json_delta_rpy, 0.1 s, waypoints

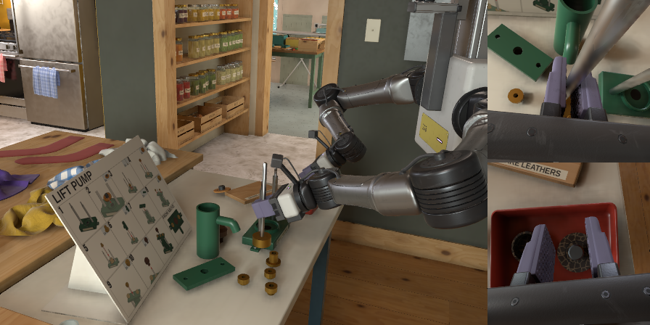R 391 -210 72, 71 -24 -66, -32 -95 0, 34. L 535 227 150, 84 -30 -45, -33 -94 0, 9. Base. Camera 533 1226 617, 4 -94 -33, -100 -5 3

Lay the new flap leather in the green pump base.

{"right": {"position": {"x": 49.7, "y": -1.0, "z": 8.2}, "rotation": {"roll": -0.1, "pitch": -0.1, "yaw": -0.1}}, "left": {"position": {"x": 0.0, "y": 0.2, "z": 0.7}, "rotation": {"roll": -0.1, "pitch": -0.1, "yaw": 0.1}, "grip": 0.00}, "base": {"forward": -0.7, "left": 0.2, "turn_left": 0.0}}
